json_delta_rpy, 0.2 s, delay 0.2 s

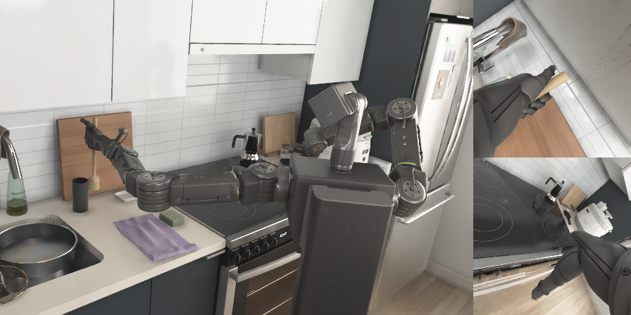R 450 34 1122, 0 0 -100, 100 0 0, 81, tips 13 -10 103, 18 89 104, 3 90 105, -11 90 102, -24 88 86. L 384 778 1254, 95 23 23, 24 -97 0, 0, tips 54 -81 65, 19 -38 60, 4 -38 57, -10 -35 52, -24 -35 47. Camera -1170 345 1739, 94 -4 -33, 0 -99 11

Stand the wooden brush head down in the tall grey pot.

{"left": {"position": {"x": 25.4, "y": 22.4, "z": -0.1}, "rotation": {"roll": -0.1, "pitch": 0.0, "yaw": 0.7}, "little": {"little_x": 0.2, "little_y": -0.1, "little_z": -0.9}}}
